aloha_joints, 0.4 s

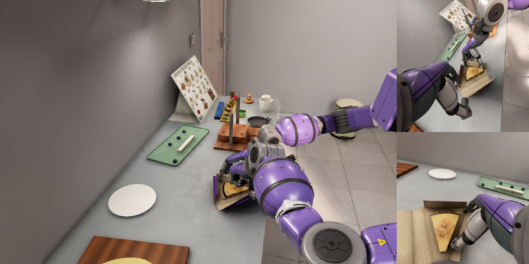R joints 28 60 -20 99 49 -43 50, 505 -337 15, 13 38 -92, 95 -33 0, 54, tips 17 -1 125, 15 94 126, 6 43 73, -10 41 65. L joints 91 6 -81 88 56 -61 25, 468 -173 108, 0 0 -100, -54 84 0, 27, tips 17 -18 106, 16 -76 107, 6 -43 74, -10 -40 66. Torso joints 476. Base. Camera 520 534 703, 11 -87 -48, -99 -10 -3
[1.589, 0.110, -1.422, 1.531, 0.981, -1.069, 0.430, 0.28, 0.017, -0.018, 0.106, 0.016, -0.076, 0.107, 0.006, -0.043, 0.074, -0.010, -0.040, 0.066, 0.494, 1.046, -0.356, 1.735, 0.862, -0.747, 0.869, 0.56, 0.017, -0.001, 0.125, 0.015, 0.094, 0.126, 0.006, 0.043, 0.073, -0.010, 0.041, 0.065, 0.476, 0.000, 0.000, 0.000]

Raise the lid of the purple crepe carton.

[1.705, -0.079, -1.471, 1.232, 1.160, -1.096, 0.328, 0.26, 0.016, -0.019, 0.106, 0.016, -0.076, 0.107, 0.006, -0.043, 0.074, -0.010, -0.040, 0.066, 0.493, 1.033, -0.364, 1.722, 0.852, -0.741, 0.865, 0.58, 0.015, -0.001, 0.124, 0.016, 0.095, 0.125, 0.006, 0.044, 0.072, -0.010, 0.041, 0.065, 0.476, 0.000, 0.000, 0.000]
